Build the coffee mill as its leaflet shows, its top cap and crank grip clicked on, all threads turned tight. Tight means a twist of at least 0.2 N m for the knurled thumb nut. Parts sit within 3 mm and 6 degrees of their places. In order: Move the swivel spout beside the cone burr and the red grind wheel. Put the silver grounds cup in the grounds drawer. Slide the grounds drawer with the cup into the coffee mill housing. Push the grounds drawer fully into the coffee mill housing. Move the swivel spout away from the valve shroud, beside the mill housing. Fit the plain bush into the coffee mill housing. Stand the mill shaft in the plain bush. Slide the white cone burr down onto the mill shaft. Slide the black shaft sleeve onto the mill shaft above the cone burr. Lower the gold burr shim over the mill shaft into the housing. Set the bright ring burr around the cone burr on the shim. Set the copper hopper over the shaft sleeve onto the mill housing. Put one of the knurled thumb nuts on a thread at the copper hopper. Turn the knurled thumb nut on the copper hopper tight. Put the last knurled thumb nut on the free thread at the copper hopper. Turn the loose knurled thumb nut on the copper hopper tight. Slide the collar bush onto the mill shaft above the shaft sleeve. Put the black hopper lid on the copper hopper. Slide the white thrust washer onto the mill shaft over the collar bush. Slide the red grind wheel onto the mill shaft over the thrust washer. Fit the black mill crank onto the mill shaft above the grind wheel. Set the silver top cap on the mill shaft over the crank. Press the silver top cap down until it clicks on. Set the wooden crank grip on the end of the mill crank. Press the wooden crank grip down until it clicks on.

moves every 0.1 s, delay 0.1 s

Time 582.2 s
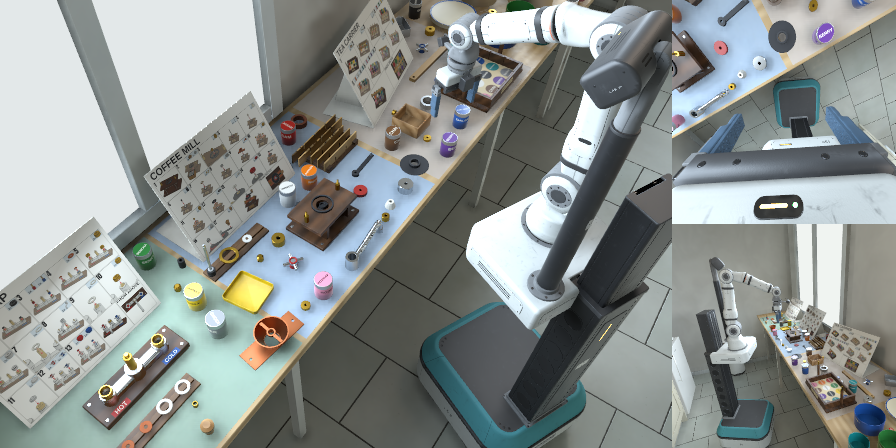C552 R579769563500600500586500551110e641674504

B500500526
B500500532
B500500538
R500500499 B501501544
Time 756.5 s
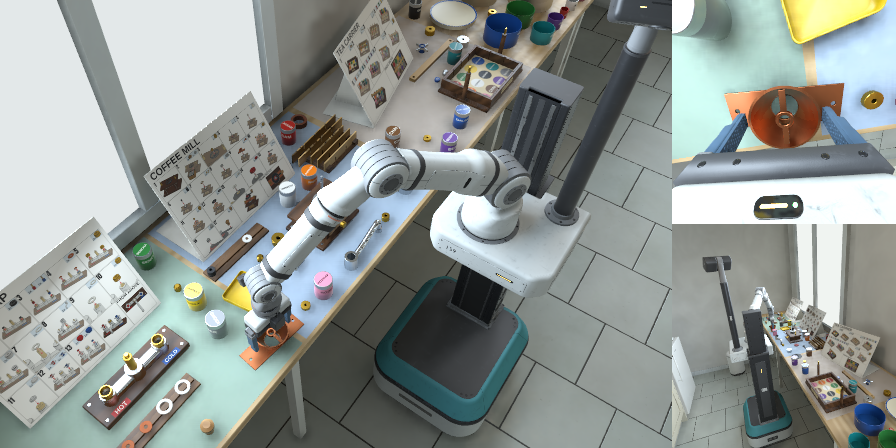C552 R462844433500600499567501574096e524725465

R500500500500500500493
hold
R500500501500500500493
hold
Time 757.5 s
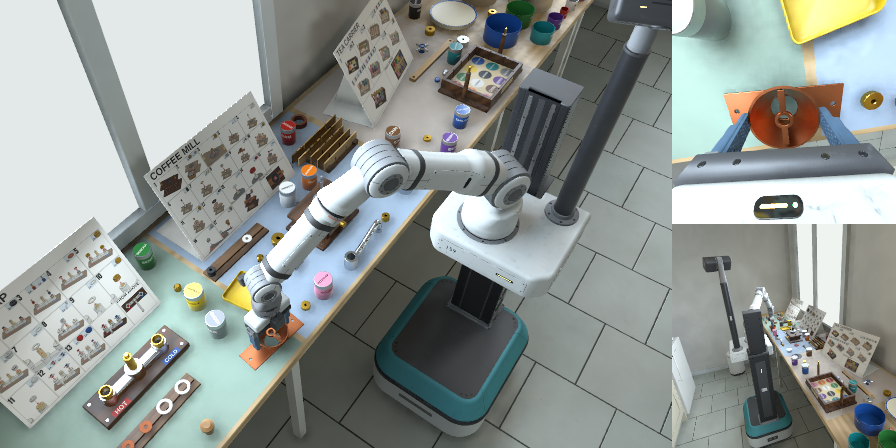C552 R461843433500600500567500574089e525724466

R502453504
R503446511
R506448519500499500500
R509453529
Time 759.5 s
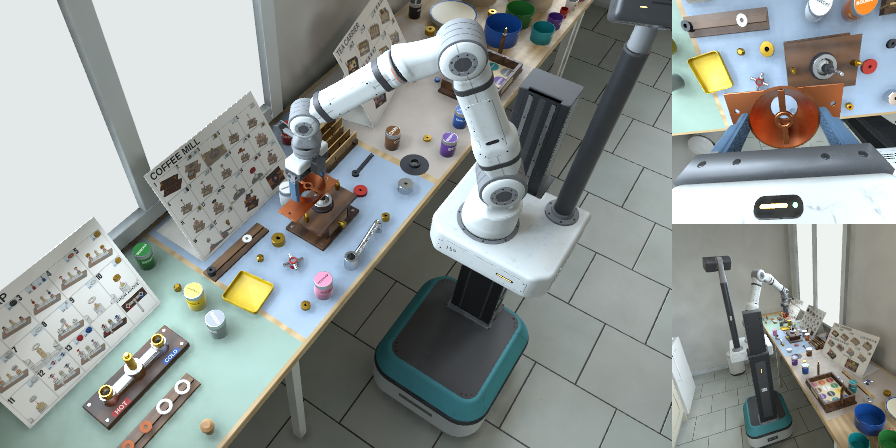C552 R486789512500600499560501580089e565681508

R516508550
R512521539
R507533525
R503533511
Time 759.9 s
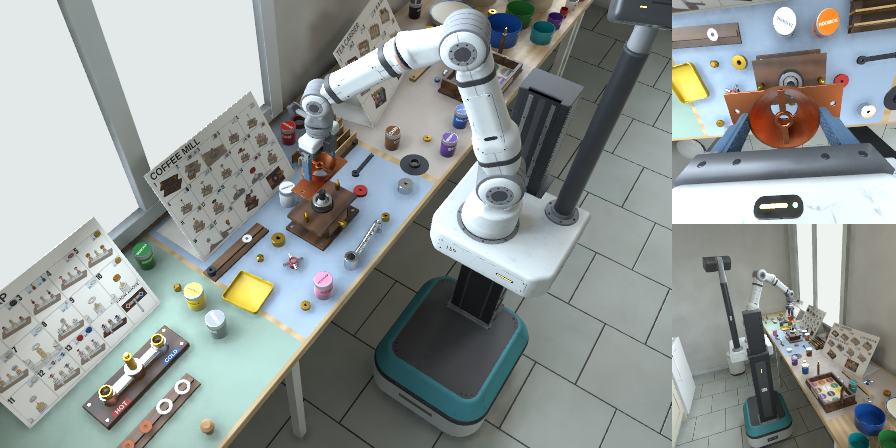C552 R492795530500600499559501581089e564682514

R501523503
R501510500500499500500
R501503500
R500500500500500500500
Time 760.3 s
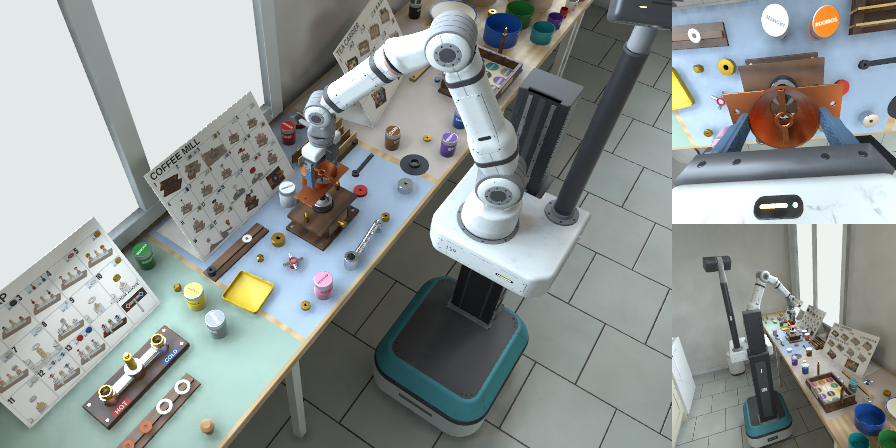C552 R493803532500600500558500582089e560684515

hold
hold
R499505499
R499512499
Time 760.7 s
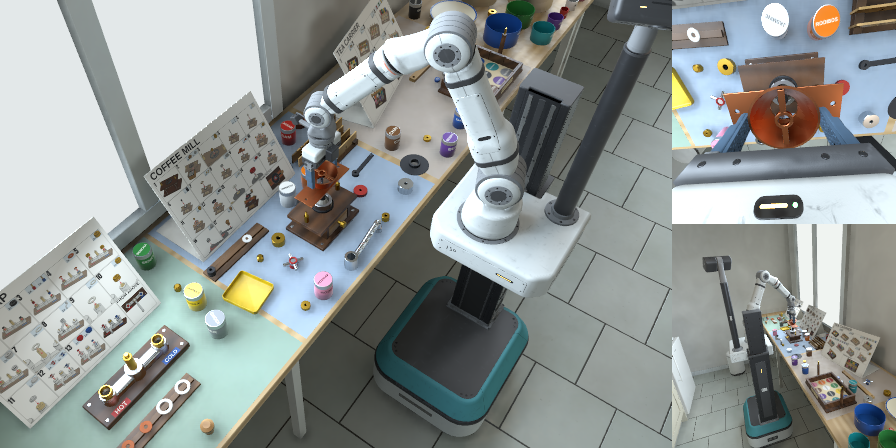C552 R492804532500600500558500581089e560684515

R499520499
R499522500
R500519500
R500512500
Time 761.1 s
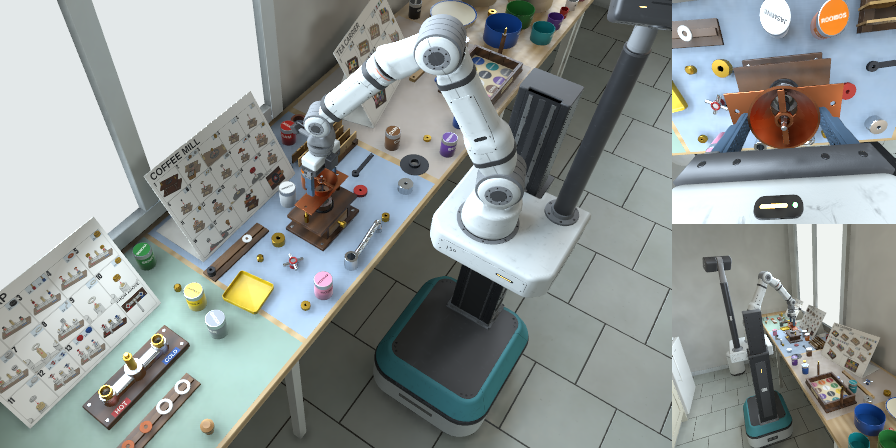C552 R492812532500600500558500581089e555687516

R500508500
R500506500
R500506500500500499500
R501505500
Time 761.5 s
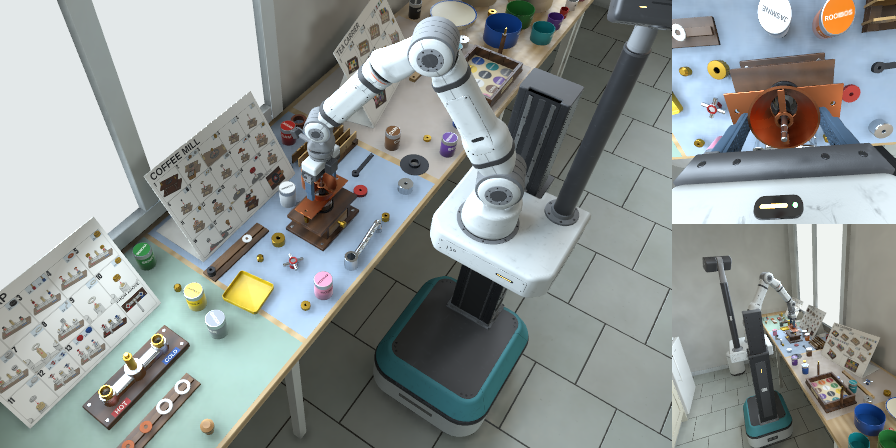C552 R492816532501600500558500581089e552689517

hold
R500500500
hold
hold
R500501500
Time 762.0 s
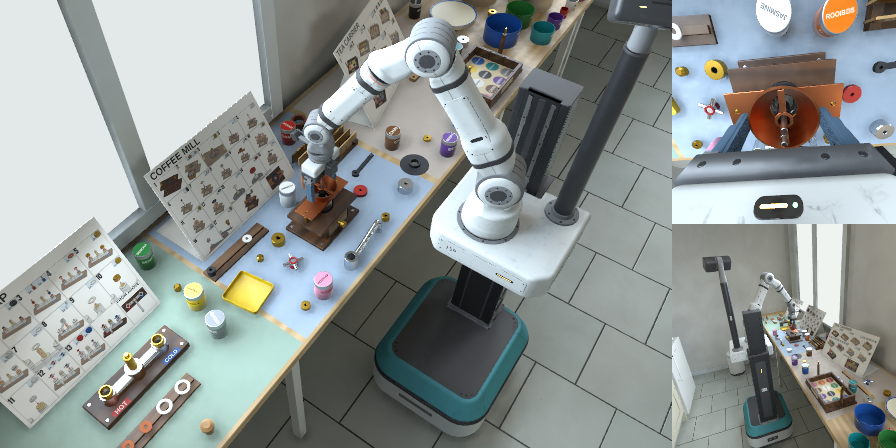C552 R492817532501600500558500581089e551689517

R500504500
R500506500
R501506500
hold
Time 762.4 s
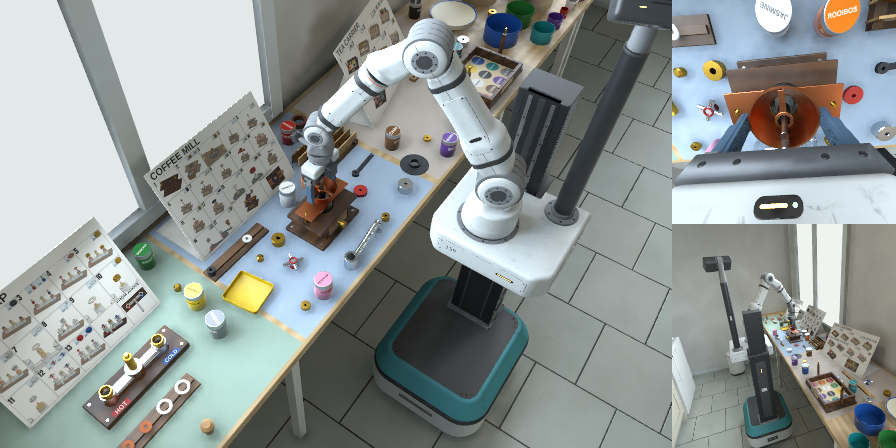C552 R492820532501600500558500581089e549690518

hold
R500499500
hold
R500500500500500500512
R500500500
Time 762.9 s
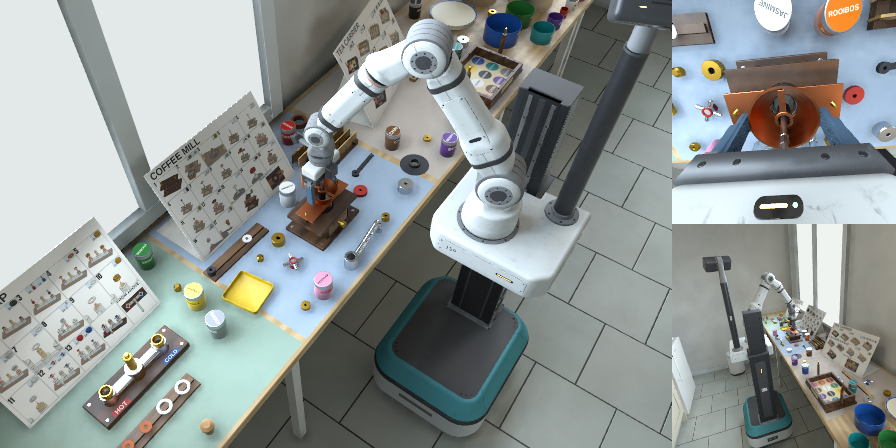C552 R492820532501600500558500581089e549691518

hold
hold
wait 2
R500492500
R500482500
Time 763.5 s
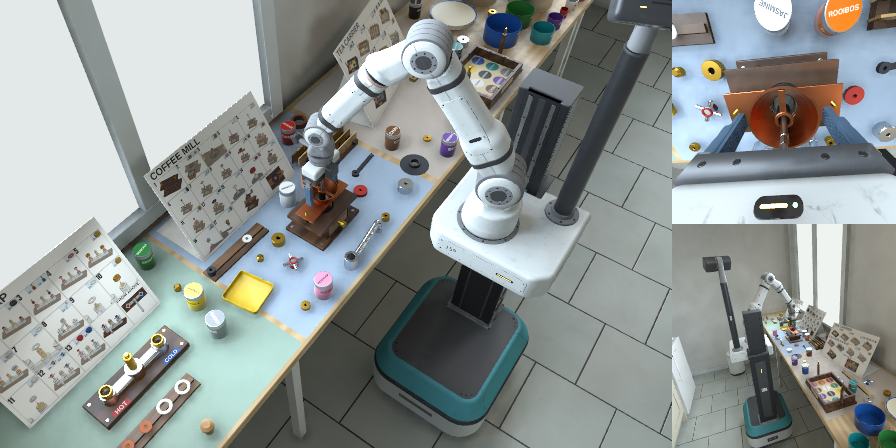C552 R492820532501600500558500581101e549691518

R500467500
R500456498
R499452491500497500500
R498457480500494500460
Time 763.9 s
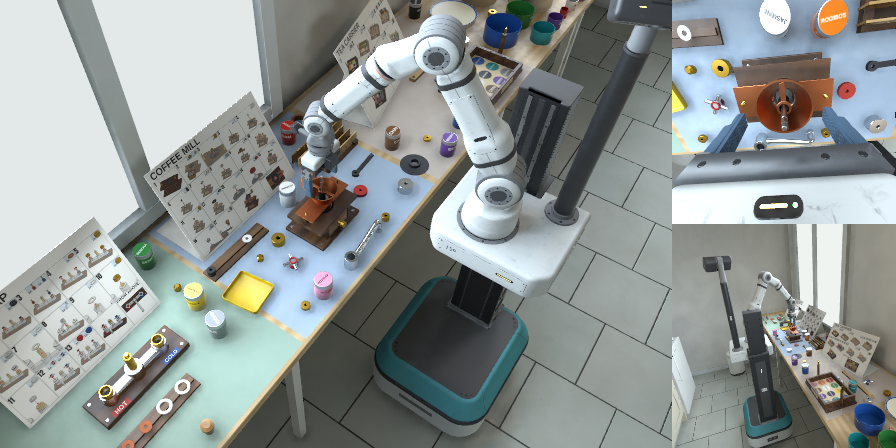C552 R492806531501600500558500582101e560684514

R495475465500491500460
R493493453500488500460
R492508448500485500460
R492516448499485500460
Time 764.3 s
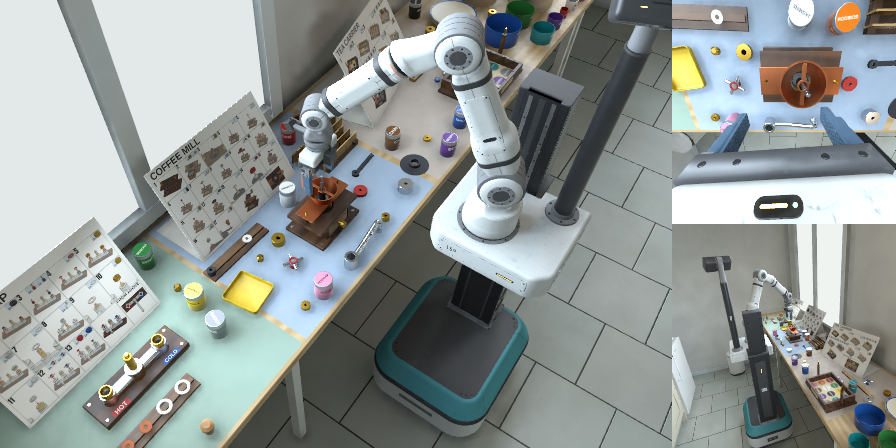C552 R491797519501600500548500588091e563682509

R493521450499485500460
R493524451500485501467
R493526451500485501500
R493526451499486500500
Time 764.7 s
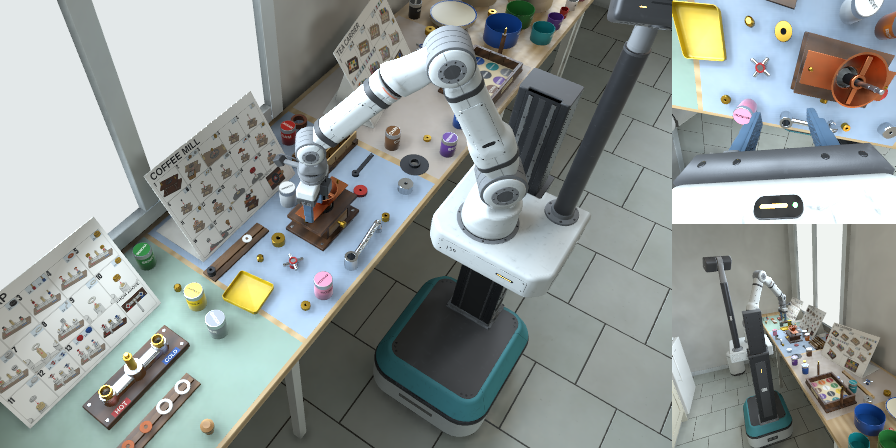C552 R487806495500600501525499597050e555686499

R493526452499486500500
R493527453499486500500
R494527453500485501500
R493527453500485501500
